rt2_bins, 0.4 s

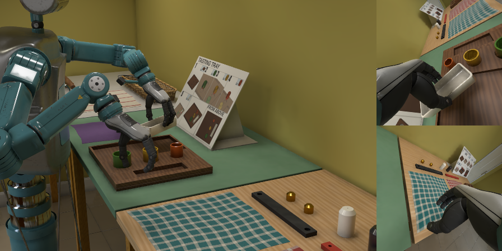R 368 -441 932, 1 1 -100, 82 -57 0, 52, tips 15 13 124, 21 80 125, 4 80 125. L 465 -7 912, 0 1 -100, -75 67 1, 47, tips 15 -11 124, 21 -72 125, 3 -72 126. Base. Camera 330 -1631 1400, 14 95 -30, 99 -15 -2

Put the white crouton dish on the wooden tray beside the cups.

0 128 128 128 128 128 128 117 128 128 128 128 128 128 128 128 128 122 54 128 128 128 75 171 127 128 128 128 128 128 128 128 128 128 128 128
